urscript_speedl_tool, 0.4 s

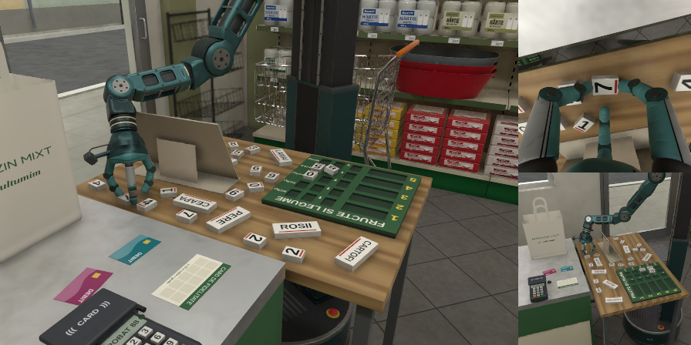R -307 477 911, -1 100 0, -33 0 94, 46, tips 0 -29 152, 27 16 154, -29 17 152. Base. Camera 500, 0 42 91, 100 0 0

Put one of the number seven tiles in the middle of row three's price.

speedl(in_tool([-0.043, -0.050, -0.081, -0.31, 0.24, -0.77]), a=5)
rq_move(201)
set_thumb([0.000, 0.000, 0.000])
set_index([0.000, 0.000, 0.000])
set_middle([0.000, 0.000, 0.000])
set_base([0.000, 0.000, 0.000])
